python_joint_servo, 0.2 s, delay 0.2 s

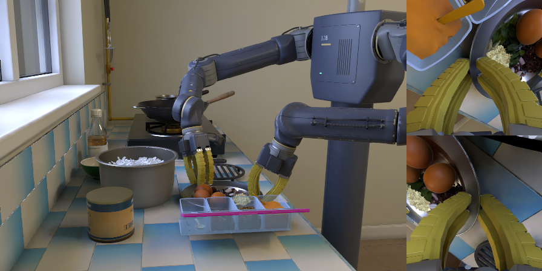R joints 75 16 -99 73 -104 67 -149, 649 21 16, -2 36 -93, 6 -93 -36, 9. L joints 53 46 -72 107 -141 80 -105, 574 203 18, 22 -27 -94, 60 -72 35, 6. Camera 1191 1002 397, -48 -86 -20, -88 48 1
right.servo_j([1.316, 0.280, -1.724, 1.273, -1.823, 1.168, -2.595])
right.gripper.move(0.009)
left.servo_j([0.934, 0.811, -1.257, 1.866, -2.468, 1.397, -1.838])
left.gripper.move(0.006)

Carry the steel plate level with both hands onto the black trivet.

right.servo_j([1.327, 0.307, -1.724, 1.344, -1.869, 1.129, -2.529])
right.gripper.move(0.001)
left.servo_j([0.955, 0.810, -1.274, 1.914, -2.540, 1.426, -1.792])
left.gripper.move(0.000)
